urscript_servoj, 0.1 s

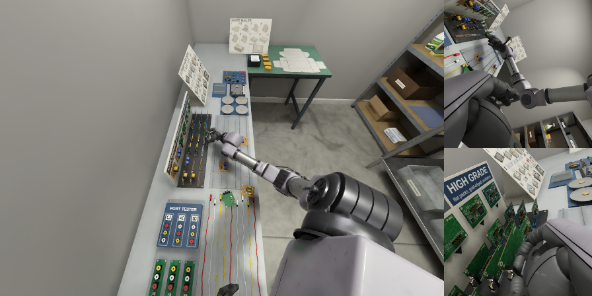R joints 3 27 81 16 -28 82, 576 -470 64, 65 46 -61, 52 -85 -8, 2, tips 15 34 109, 22 56 110, 5 45 63, -12 43 56, -28 40 51. L joints -52 23 141 109 -74 12, 65 53 235, -60 -77 22, -75 64 19, 96, tips 15 12 123, 26 -105 124, 5 -106 125, -16 -106 122, -40 -102 103. Torso joints 563. Base. Head -57 57. Camera 198 -59 805, 29 -46 -84, -84 -54 0
servoj([0.0533, 0.4650, 1.4109, 0.2790, -0.4817, 1.4313]) # right
rq_move(251) # right
set_thumb([0.015, 0.034, 0.109]) # right
set_index([0.022, 0.056, 0.110]) # right
set_middle([0.005, 0.045, 0.063]) # right
set_ring([-0.012, 0.043, 0.056]) # right
set_little([-0.028, 0.040, 0.051]) # right
servoj([-0.8998, 0.4045, 2.4524, 1.8988, -1.2986, 0.2105]) # left
rq_move(0) # left
set_thumb([0.015, 0.012, 0.123]) # left
set_index([0.026, -0.105, 0.124]) # left
set_middle([0.005, -0.106, 0.125]) # left
set_ring([-0.016, -0.106, 0.122]) # left
set_little([-0.040, -0.102, 0.103]) # left
set_torso([0.563])
set_base([0.000, 0.000, 0.0000])
set_head([-0.9993, 0.9986])

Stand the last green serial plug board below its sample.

servoj([0.0594, 0.4594, 1.3998, 0.2861, -0.4756, 1.4228]) # right
rq_move(255) # right
set_thumb([0.016, 0.039, 0.106]) # right
set_index([0.021, 0.052, 0.108]) # right
set_middle([0.005, 0.045, 0.064]) # right
set_little([-0.027, 0.040, 0.052]) # right
servoj([-0.8996, 0.4056, 2.4526, 1.8993, -1.2978, 0.2107]) # left
set_base([0.000, 0.000, 0.0001])
